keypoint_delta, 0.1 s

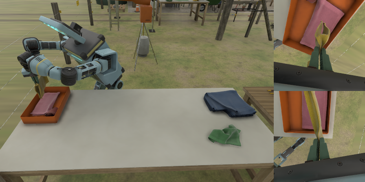R -781 694 1241, 5 98 -17, -96 -1 -30, 4. L -730 696 1072, -6 98 17, -95 -1 -31, 6. Base. Camera 931, 1 58 81, 100 -1 0

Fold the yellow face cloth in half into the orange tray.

R500500500495500499504500502 L500500500504500501496500498 B500500500
